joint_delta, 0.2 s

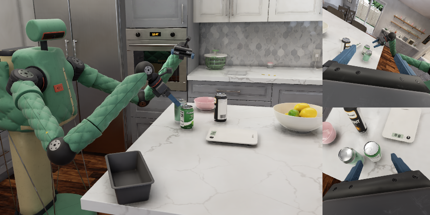R joints 60 36 -38 108 -125 87 20, 875 -164 150, 60 32 -74, 48 -88 1, 82. L joints 50 34 -7 99 -70 74 -20, 816 263 316, 23 -97 -7, -95 -24 22, 110. Torso joints 595. Camera 1238 -1597 552, -28 92 -28, 96 28 -2

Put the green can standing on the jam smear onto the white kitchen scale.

R497483505462545471403500 L498500501501500500499500 T502
